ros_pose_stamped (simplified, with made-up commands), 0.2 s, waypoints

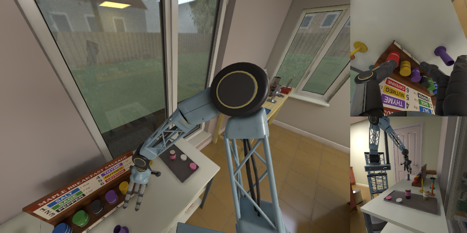R 330 483 202, -3 22 -97, -100 -5 2, 60, tips 0 -43 176, 30 121 160, 0 40 178, -30 124 158. Base. Camera 26 218 929, 81 14 -57, 17 -99 0
pose: {position: {x: 0.3301, y: 0.4826, z: 0.2020}, orientation: {x: -0.718, y: 0.687, z: 0.090, w: 0.070}}
gripper: {position: 0.0600}
thumb: {thumb_x: 0.0000, thumb_y: -0.0431, thumb_z: 0.1760}
index: {index_x: 0.0303, index_y: 0.1208, index_z: 0.1605}
middle: {middle_x: 0.0000, middle_y: 0.0403, middle_z: 0.1777}
ring: {ring_x: -0.0303, ring_y: 0.1239, ring_z: 0.1577}
base: {forward: 0.0000, left: 0.0000, turn_left: 0.000}

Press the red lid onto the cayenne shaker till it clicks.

pose: {position: {x: 0.3258, y: 0.4781, z: 0.2038}, orientation: {x: -0.718, y: 0.687, z: 0.091, w: 0.066}}
thumb: {thumb_x: 0.0000, thumb_y: -0.0430, thumb_z: 0.1761}
index: {index_x: 0.0303, index_y: 0.1237, index_z: 0.1576}
middle: {middle_x: 0.0000, middle_y: 0.0407, middle_z: 0.1777}
ring: {ring_x: -0.0303, ring_y: 0.1242, ring_z: 0.1565}
base: {forward: 0.0002, left: 0.0000, turn_left: 0.000}
